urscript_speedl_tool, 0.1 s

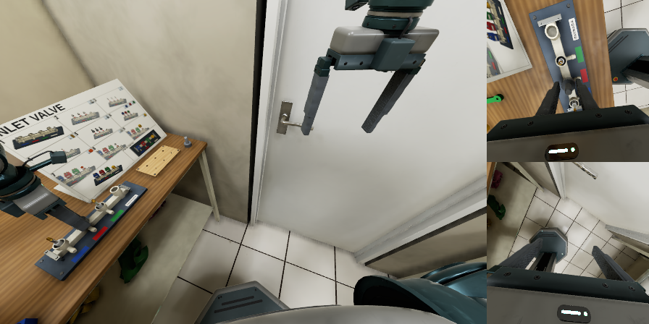R 204 198 299, 0 100 0, 100 0 6, 128. L -477 457 203, 0 100 0, 89 0 -46, 42. Base. Camera 514, 0 72 70, 100 0 0

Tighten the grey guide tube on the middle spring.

speedl(in_tool([0.000, 0.000, 0.000, 0.00, 0.00, 0.00]), a=5) # right
rq_move(0) # right
speedl(in_tool([-0.004, 0.001, 0.000, -0.01, -0.03, -1.53]), a=5) # left
rq_move(172) # left
set_base([0.000, 0.000, 0.00])
